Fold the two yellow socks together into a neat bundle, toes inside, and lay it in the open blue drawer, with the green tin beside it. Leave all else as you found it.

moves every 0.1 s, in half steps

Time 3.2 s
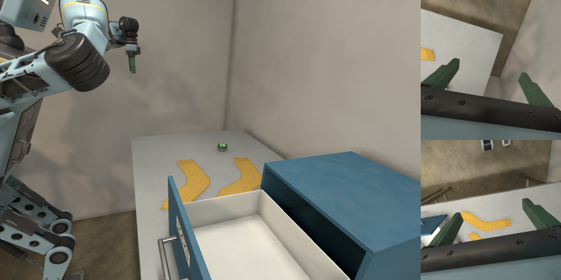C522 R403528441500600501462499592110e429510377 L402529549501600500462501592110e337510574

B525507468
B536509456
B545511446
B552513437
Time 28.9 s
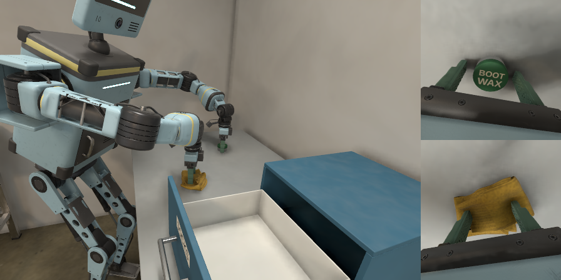C522 R487623449500600500505500600073e458547379 L525624529500600500506500600085e470541575

R500516494499500502490 L502500501500500500460
R502516494499500502490 L502500501500500500460
R502516494500500500490 L502500501500500500463
R501516496500500500490
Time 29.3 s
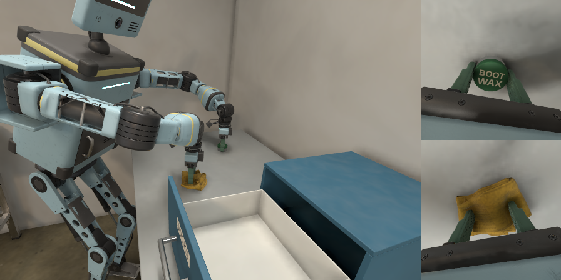C522 R488623448501600500505500600056e458547379 L525624529500600500506500600055e470541575

R503516497500500500490
R502516499499500502490 L501502498
R502516499501500502490
R502516499502500501490
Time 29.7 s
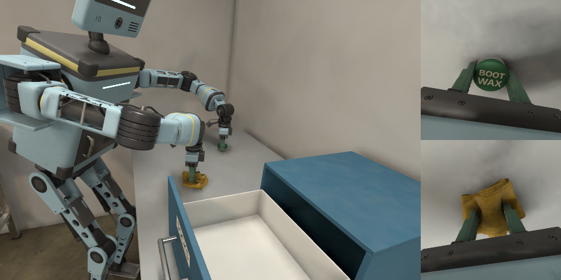C522 R488623448500600500505500600038e458547380 L525624529500600500506500600055e470541575

R502516499500500500490
R501516498500500500490
R502516499502500501490 L502502501
R503512497502500501490 L502498501
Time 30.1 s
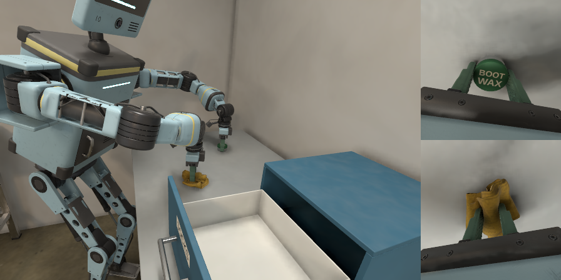C522 R489623448500600500505500600024e458547380 L525624529500600500506500600055e470541575

R503490497500502500490 L502474501
R501462498500502500490 L502446499
R502430501500500500490 L498420491500502500500
R501408498502502501490 L493408481500504500500e496460507
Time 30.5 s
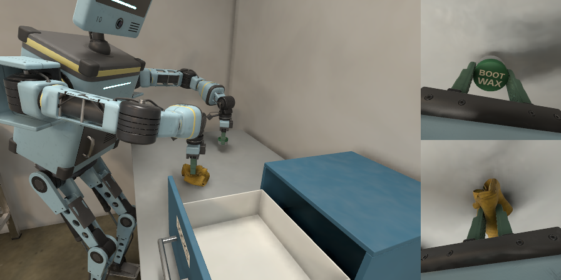C522 R489615448500600500505500600019e458543378 L525613528501600500506500600055e469537577

R505400491502508501491 L485412458500510500500e506460493
R510404480500514500491 L478422438499516502500
R518414468500522500500 L476430424499518502500
R523426457500532500500 L473432420499520502500
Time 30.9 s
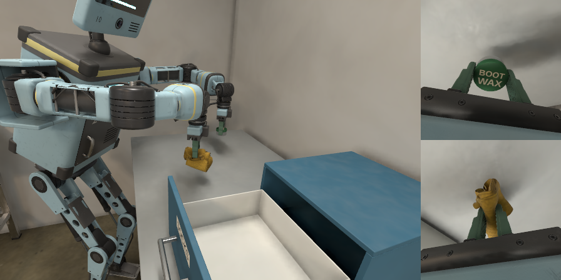C522 R492593442500600500518500598018e457532373 L520594514500600500518500598055e471529574

R524436451500538500500 L471434419502520501500
R524446451500538500500 L471434419500520500500
R524448451500538500500 L473434420500520500500e524464453
R525448449500538500500e486466477 L473434420500520500500e525460447
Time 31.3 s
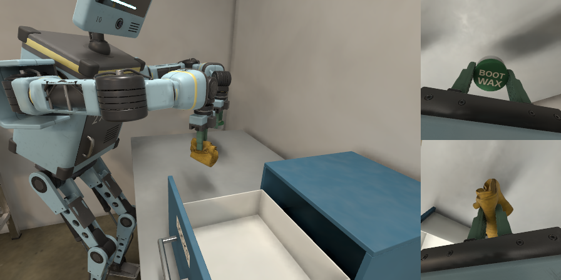C522 R497580432500600500544500590018e455526367 L514579496501600500533499594055e476523565

R525448449500538500500 L471432419500520500500e522464444
R525448449500538500500 L472436423499520502500e517464447
R525448449500538500500 L478448438499516502500
R524448451500538500500 L486462454500512500500
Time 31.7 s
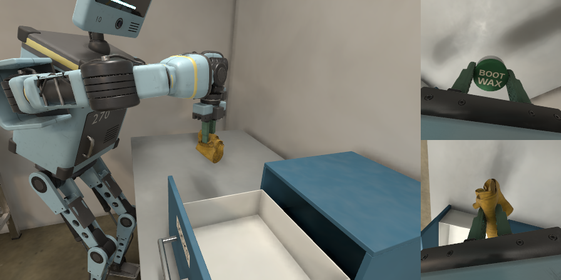C522 R502570422500600500565500576017e451519363 L509567482500600501544500590055e480515554

R526448451500538500500 L492482477
R523450455500536500500
R519460462498530499500 L500500500
R515472471498522499500 L500500500
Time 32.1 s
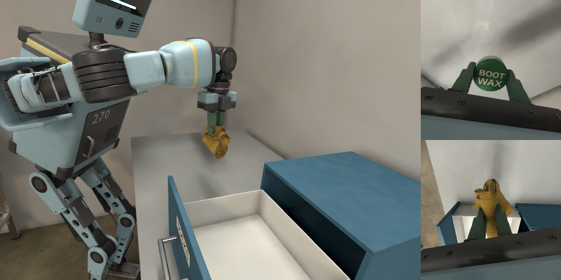C522 R507559411500600500583500556017e449515361 L508565479500600500547500588055e481514551

R509484484500514500500
hold
hold
hold
hold
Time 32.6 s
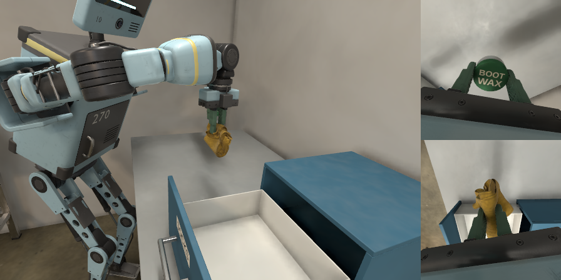C522 R508558410500600500585500553017e449514361 L508565479500600500547500588055e481514551

hold
L499500502
hold
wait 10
B501499499
